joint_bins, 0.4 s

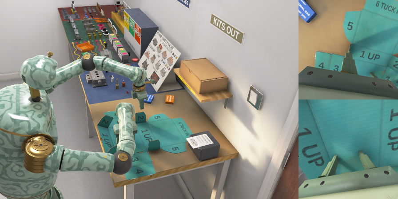R joints 89 17 -75 96 123 -128 31, 503 -37 865, 0 0 -100, 100 1 0, 63. L joints 121 19 -105 69 133 -99 78, 643 126 959, 13 0 -99, 1 -100 0, 0. Torso joints 212. Base. Camera 189 -1134 1907, 30 77 -56, 94 -34 4

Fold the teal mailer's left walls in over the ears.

128 128 128 128 128 128 128 148 117 109 133 80 128 123 104 0 128 128 128 128
